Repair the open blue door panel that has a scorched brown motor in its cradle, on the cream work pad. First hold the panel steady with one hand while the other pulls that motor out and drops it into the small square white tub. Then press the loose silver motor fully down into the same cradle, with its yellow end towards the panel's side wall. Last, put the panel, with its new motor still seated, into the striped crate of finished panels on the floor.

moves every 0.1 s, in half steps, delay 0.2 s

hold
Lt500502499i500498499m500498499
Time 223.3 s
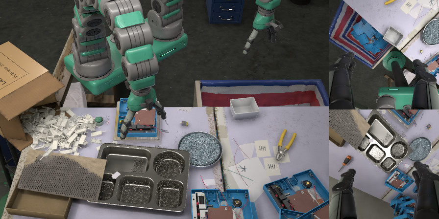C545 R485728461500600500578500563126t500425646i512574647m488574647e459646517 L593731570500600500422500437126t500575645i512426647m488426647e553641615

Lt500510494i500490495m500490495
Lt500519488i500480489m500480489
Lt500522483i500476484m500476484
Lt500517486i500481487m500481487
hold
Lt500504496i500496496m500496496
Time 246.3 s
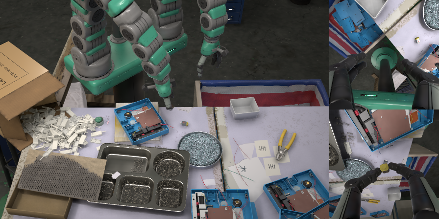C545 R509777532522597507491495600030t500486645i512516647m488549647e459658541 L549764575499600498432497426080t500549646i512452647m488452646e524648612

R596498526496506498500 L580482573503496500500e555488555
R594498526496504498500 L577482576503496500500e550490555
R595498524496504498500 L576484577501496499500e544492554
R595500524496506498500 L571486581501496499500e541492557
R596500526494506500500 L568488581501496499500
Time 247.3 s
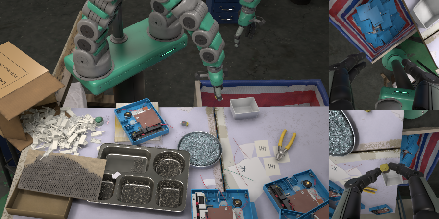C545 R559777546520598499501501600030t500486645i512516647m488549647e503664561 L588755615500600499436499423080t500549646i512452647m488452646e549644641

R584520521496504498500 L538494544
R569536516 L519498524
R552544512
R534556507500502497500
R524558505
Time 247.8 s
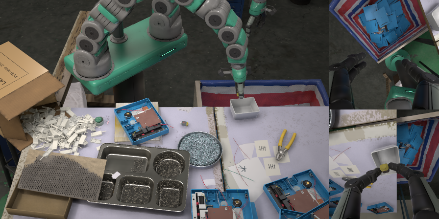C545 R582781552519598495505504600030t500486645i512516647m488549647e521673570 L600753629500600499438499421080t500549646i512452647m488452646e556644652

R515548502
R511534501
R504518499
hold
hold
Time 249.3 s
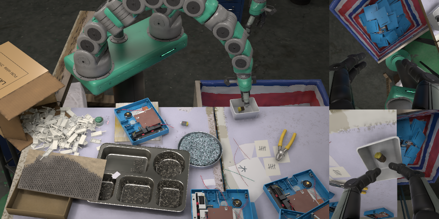C545 R589794554520598495506504600031t500485645i512518647m488548647e529683570 L600753630500600499438500421080t500549646i512452647m488452646e556644652

Rm500496500
Rt500495500m500496500
Rm500496500
R493486498m500496500
R480466496m500495500
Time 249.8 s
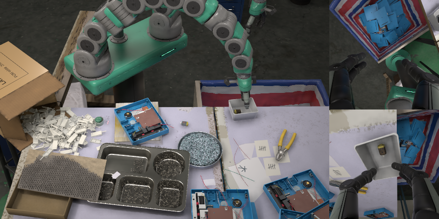C545 R589794554520598495506504600041t500474646i512525647m488541647e529683570 L600753630500600499438500421080t500549646i512452647m488452646e556644652

R462450491m500495500
R444446486m500495500
R425456479500502506500m500495500
R409474474502506511500m500495500
R401490471505508514500m500495500
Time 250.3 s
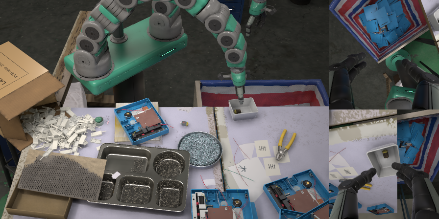C545 R579784552521598495506504600039t500474645i512525647m488535647e521675569 L600753630500600499438499421080t500549646i512452647m488452646e556644652

R401496471505508514500m500495500
R398500471505506514500m500495500
R397500470505506514500m500495500
R398502468504508513500e456484478
R398508471504508516500
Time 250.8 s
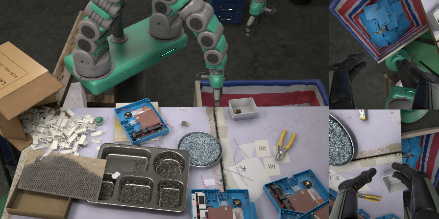C545 R553782545511599497511501599035t500474645i512525647m488528647e507667563 L600753630500600499438499421080t500549646i512452647m488452646e556644652

R406516472502506514500
R419528474502504511500
R434546479
R451558485
R471554489
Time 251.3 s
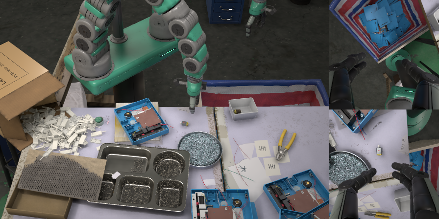C545 R529786538501600500516500599034t500474645i512525647m488525647e496665556 L600753630500600499438499421080t500549646i512452647m488452646e556644652

R479542492
R489522497
R497508500
hold
hold
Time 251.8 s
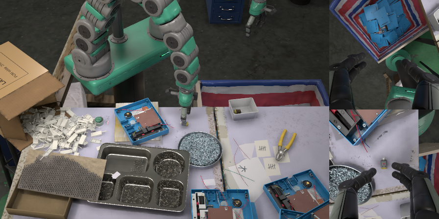C545 R523797536500600500516500599034t500474645i512525647m488525647e496671551 L600753630500600499438500421080t500549646i512452647m488452646e556644652

R500514497500502500500
R499528496
R499534499
R499530499
R500526500
R500524500
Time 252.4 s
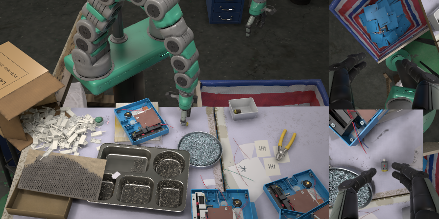C545 R523801535500600500517500598034t500474645i512525647m488525647e499675549 L600753630500600499438500421080t500549646i512452647m488452646e556644652

R501518499
R501512499
hold
hold
hold
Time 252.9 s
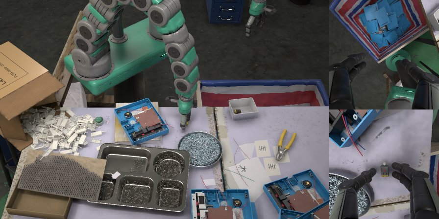C545 R523807535500600500517500598034t500474645i512525647m488525647e501679548 L600753630500600499438500421080t500549646i512452647m488452646e556644652

Rt500505500i500495500m500494500
hold
Rt500505500i500495500m500494500
Rt500505500i500495500m500494500
Rt500505500i500495500m500494500
Rt500505500i500495500m500494500
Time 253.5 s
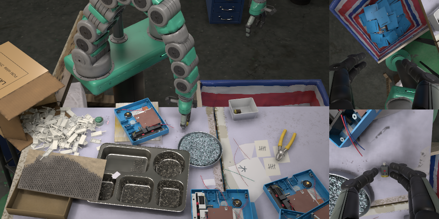C545 R523807535500600500517500598023t500479645i512520647m488520647e501679548 L600753630500600499438500421080t500549646i512452647m488452646e556644652

Rt500500501i500494500m500494500
Rt500504498i500496498m500496498
Rt500513494i500491496m500490496
Rt500521490i500486494m500486494
Rt500522490i500485494m500485494
Rm500484493
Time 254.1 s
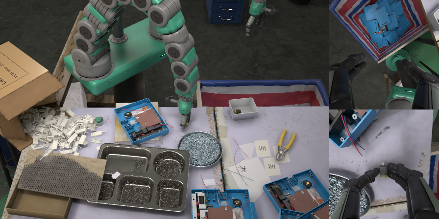C545 R523807535500600500517500598016t500482645i512515647m488515647e501679548 L600753630500600499438500421080t500549646i512452647m488452646e556644652

Ri500484493
Rt500520491
hold
R500490500
R500472500
R499450499
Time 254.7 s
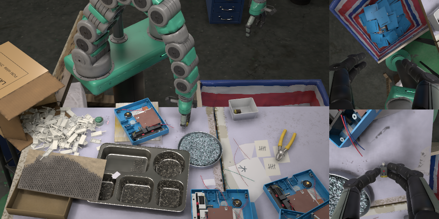C545 R523807535500600500517500598014t500484645i512515646m488515647e501679548 L600753630500600499438500421080t500549646i512452647m488452646e556644652

R496432498
R489436497501506501500
R480454496501516501500
R478472493500526500500
R478484493500532500500
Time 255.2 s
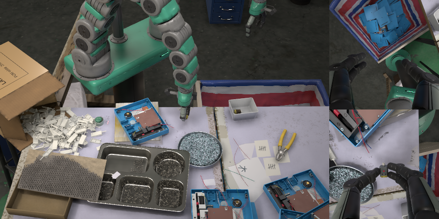C545 R521795535500600500519500598014t500484645i512515646m488515647e494670551 L600753630500600499438499421080t500549646i512452647m488452646e556644652

R479492495501536501500
R476496495501538501500e497494511
R475496493501538501500
R473498494500538500500
R472500493499538501500
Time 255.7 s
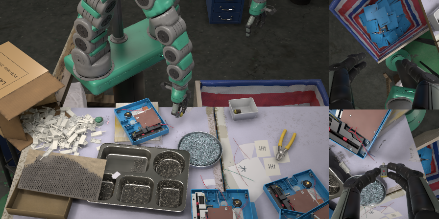C545 R516790534500600500546500589014t500484645i512515646m488515647e490666553 L600753630500600499438500421080t500549646i512452647m488452646e556644652

R469500493499538501500
R471500492501538501500
R471500492500538500500
R472500493500536500500
R472498493500536500500
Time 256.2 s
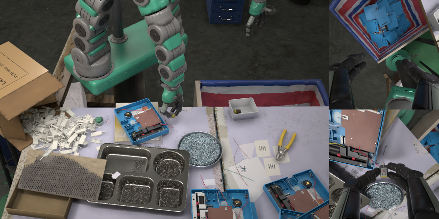C545 R508790532500600500573500568014t500484645i512515646m488515647e487665554 L600753630500600499438499421080t500549646i512452647m488452646e556644652

R472500493501538501500
R469500493500538503500
R469500493499538501500
R471500494500536500500
R471502494500536500500
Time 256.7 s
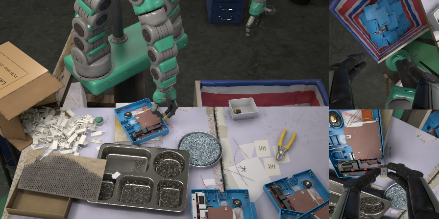C545 R501790530500600500592500539014t500484645i512515646m488515647e483664554 L600753630500600499438499421080t500549646i512452647m488452646e556644652

R469500493501538501500
R472500493500538500500
R472498493500538500500
R472498493499538501500
R471498492499538501500
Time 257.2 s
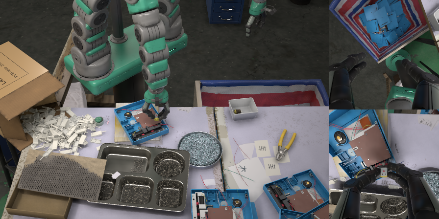C545 R493790528500600500600500506014t500484645i512515646m488515647e479664553 L600753630500600499438499421080t500549646i512452647m488452646e556644652

R471500492500536500500
R469500493501536501500
R471502494501538501500e494504503
R471502494500538500500e496504504
R471500494500538500500
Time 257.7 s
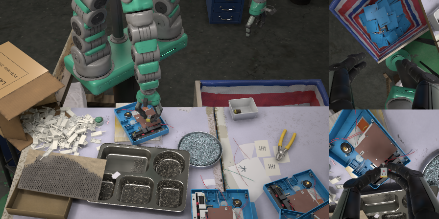C545 R485790526500600500596500473014t500484645i512515646m488515647e476663553 L600753630500600499438499421080t500549646i512452647m488452646e556644652

R469500493500538500500
R471500492500536503500
R472500493500536503500
R473500492500538500500
R473502492500538500500
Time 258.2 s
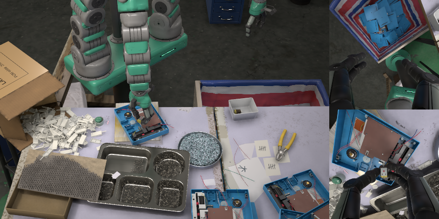C545 R477790524500600500581500442014t500484645i512515646m488515647e474664553 L600753630500600499438500421080t500549646i512452647m488452646e556644652

R475502493500538500500
R478502493499536501500
R479508495499532501500
R479518495500524500500
R482526495500514500500
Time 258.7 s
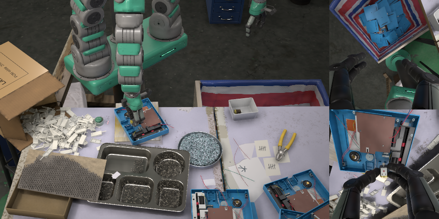C545 R471790523500600500557500418014t500484645i512515646m488515647e472665552 L600753630500600499438500421080t500549646i512452647m488452646e556644652

R490528498
R496520501
R499510501500500500500
hold
hold
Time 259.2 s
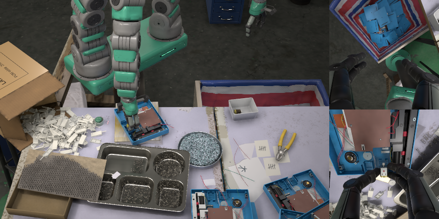C545 R467796522499600500547500412014t500484645i512515646m488515647e470668547 L600753630500600499438500421080t500549646i512452647m488452646e556644652

hold
R501506501
R503512503
R503516503
R501516501
R500514500
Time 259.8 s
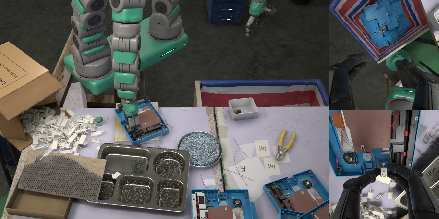C545 R467797522500600500547500412014t500484645i512515646m488515647e470669545 L600753630500600499438500421080t500549646i512452647m488452646e556644652

R500512500
R500508500
R500506500
hold
hold
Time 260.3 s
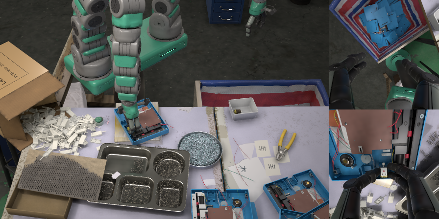C545 R467801522500600500547500412014t500484645i512515646m488515647e470671542 L600753630500600499438500421080t500549646i512452647m488452646e556644652

hold
Rt500511496i500492497m500492497
Rt500499500i500499500m500499500
Ri500501500m500501500
Rt500499500i500502500m500502500
Rt500499500i500502500m500503500
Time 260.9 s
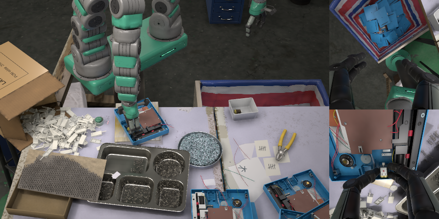C545 R467801522500600500547500412017t500482645i512516647m488515647e470671542 L600753630500600499438500421080t500549646i512452647m488452646e556644652

Rt500498500i500503500m500503500
Rt500497500i500503500m500504500
Rt500499500m500504500
Rm500504500
Rt500500499m500504500
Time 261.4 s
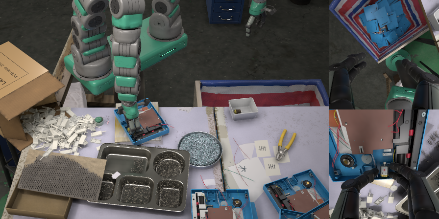C545 R467801522500600500547500412023t500479645i512519647m488518646e470671542 L600753630500600499438500421080t500549646i512452647m488452646e556644652

hold
Rm500503501
hold
hold
hold
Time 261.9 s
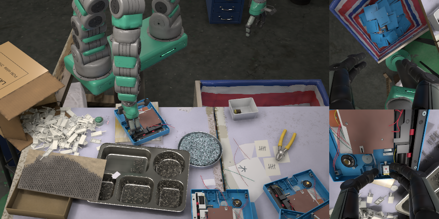C545 R467801522500600500547500412024t500480644i512520647m488521646e470671542 L600753630500600499438500421080t500549646i512452647m488452646e556644652

R501492499
R503484497
R503482494t500499501i500501500
R502486493m500499500
R502492496t500499501
hold
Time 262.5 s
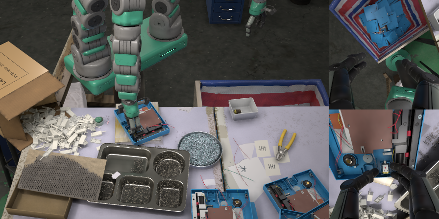C545 R468799522500600500547500412025t500479645i512520647m488522647e471670544 L600753630500600499438500421080t500549646i512452647m488452646e556644652

Rt500499500
hold
Rt500503500i500497500m500497500
Rt500505500i500495500m500495500
R500502500i500495500m500495500
Rt500505500i500495500m500495500
Rt500505500i500495500m500495500
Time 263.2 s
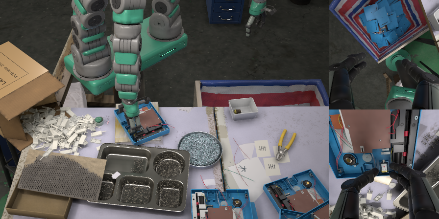C545 R468798521500600500547500412020t500481645i512518647m488518647e471669545 L600753630500600499438500421080t500549646i512452647m488452646e556644652

Rt500505500i500495500m500495500
Rt500505500i500495500m500495500
Rt500505500i500495500m500494500
Rt500505500i500494500m500494500 Lt500504500i500496500m500496500
Rt500505500i500494500m500494500 Lt500519499i500481499m500481499
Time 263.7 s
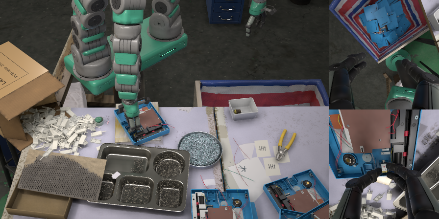C545 R468798521500600500547500412007t500488645i512511647m488512647e471669545 L600753630500600499438500421080t500549646i512452647m488452646e556644652

Rt500501499i500498499m500498499 Lt500538491i500462492m500462492
Rt500503499i500497499m500497499 Lt500544482i500458486m500458486
Rt500503499i500497499m500497499 Lt500533482i500465483m500465483
hold
hold
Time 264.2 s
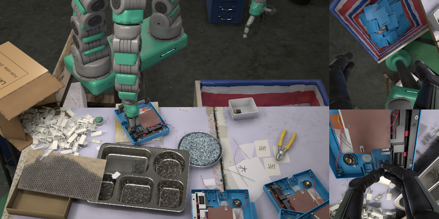C545 R468798521500600500547500412000t500493645i512505646m488505646e471669545 L600753630500600499438500421126t500584638i512418641m488417641e556644652

Lt500504496
Lt500502497
R500504500
R500510500
R500512500
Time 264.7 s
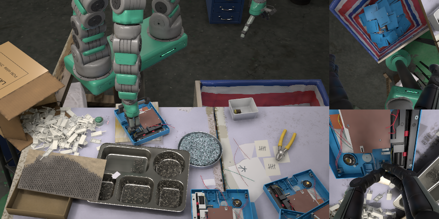C545 R468798521500600500547500412000t500494645i512504646m488504646e471669545 L600753630500600499438500421126t500601627i512398629m488398629e556644652

R499510499
R499510499
R500510500
R500512500t500505498i500497499m500497499
R499514501
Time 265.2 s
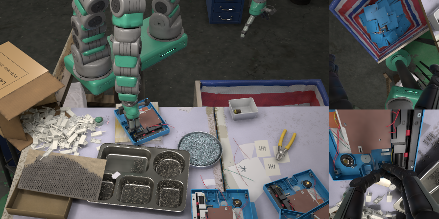C545 R468800521500600500547500412000t500494645i512504646m488504646e471671542 L600753630500600499438500421126t500601626i512398629m488398629e556644652

R499514501
hold
hold
hold
R500494500t500504498i500500501m500499500 L483504481500502500500
R500474500t500494500i500510502m500509502e504484529 L461508460500506500500
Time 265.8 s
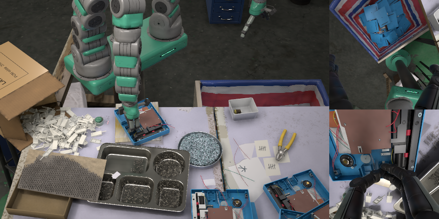C545 R468800521500600500547500412000t500494645i512502645m488502645e471671542 L600753630500600499438500421126t500601626i512398629m488398629e556644652

R500448500t500482502i500518502m500519502e503470551 L441512441500510500500e466500463
R500430500t500471501i500530501m500532501e500460562 L428514430500512500500e459500458
R495424494t500475500i500523500e494460559 L421516426500512500500e456502451
R489426488t500483499i500519499m500518499e491464546 L420516424499512501500e456504451
R479426471e483466523 L422516423499512501500e457504450
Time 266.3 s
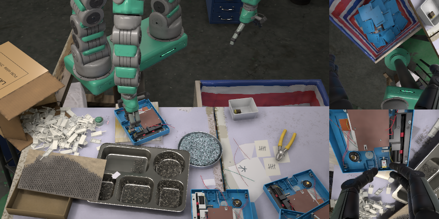C545 R468789521500600500547500412035t500472646i512524648m488525648e471665551 L587756617501600500433501426126t500601626i512398629m488398629e549644644

R467432455t500497500e476470500 L420516421499514501500e457506450
R452442441e469476474 L419518423499514501500e457508450
R442452431e464480457 L417518427499512501500
R437458425e460484447 L416518428499512501500
R436462426e457486444 L416518428499512501500
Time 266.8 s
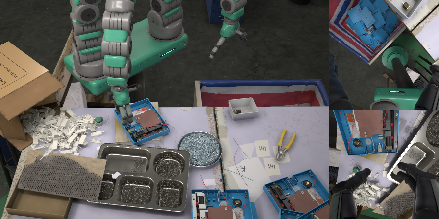C545 R460772511500600500547500412060t500461646i512538647m488538647e466657556 L567761597501600501424501435126t500601626i512398629m488398629e537645630

R437460422e456486446 L414518429499510501500
R436462423e455488444 L414518432499508501500
R436462423e452488444 L413518434497506503500
R437464428e452490447 L410518433498506504500
R449470441 L408518435500506503500
